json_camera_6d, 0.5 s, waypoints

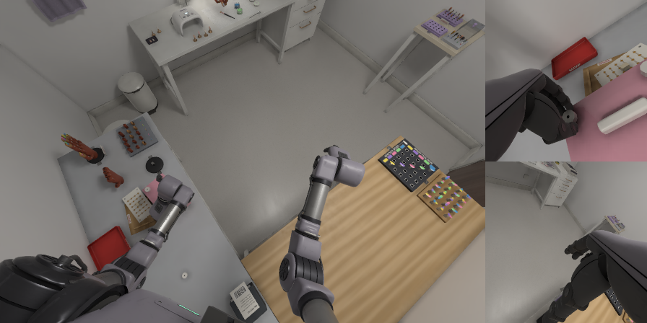R 337 7 788, 0 36 93, 38 -86 34, 96, tips 15 -12 123, 26 105 124, 5 106 125, -16 106 122, -40 102 103. L -363 228 898, -1 36 93, 68 -68 27, 19, tips 15 -27 124, 22 -61 126, 5 -61 126, -12 -43 56, -28 -40 51. Base. Camera 1052, 0 -36 -93
{"right": {"position": [0.337, 0.007, 0.788], "rotation": [-0.925, -0.353, 0.137, 0.379, -0.863, 0.335], "gripper": 0.096, "thumb": [0.015, -0.012, 0.123], "index": [0.026, 0.105, 0.124], "middle": [0.005, 0.106, 0.125], "ring": [-0.016, 0.106, 0.122], "little": [-0.040, 0.102, 0.103]}, "left": {"position": [-0.363, 0.228, 0.898], "rotation": [-0.734, -0.635, 0.241, 0.680, -0.683, 0.268], "gripper": 0.019, "thumb": [0.015, -0.027, 0.124], "index": [0.022, -0.061, 0.126], "middle": [0.005, -0.061, 0.126], "ring": [-0.012, -0.043, 0.056], "little": [-0.028, -0.040, 0.051]}, "base": [0.000, 0.000, 0.000]}

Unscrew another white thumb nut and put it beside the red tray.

{"right": {"position": [0.337, 0.007, 0.788], "rotation": [-0.925, -0.353, 0.138, 0.379, -0.862, 0.335], "gripper": 0.096, "thumb": [0.015, -0.012, 0.123], "index": [0.026, 0.105, 0.124], "middle": [0.005, 0.106, 0.125], "ring": [-0.016, 0.106, 0.122], "little": [-0.040, 0.102, 0.103]}, "left": {"position": [-0.363, 0.228, 0.898], "rotation": [-0.369, -0.868, 0.333, 0.930, -0.343, 0.135], "gripper": 0.035, "thumb": [0.015, -0.022, 0.124], "index": [0.023, -0.072, 0.125], "middle": [0.005, -0.072, 0.125], "ring": [-0.012, -0.042, 0.061], "little": [-0.027, -0.037, 0.056]}, "base": [0.000, 0.000, 0.000]}
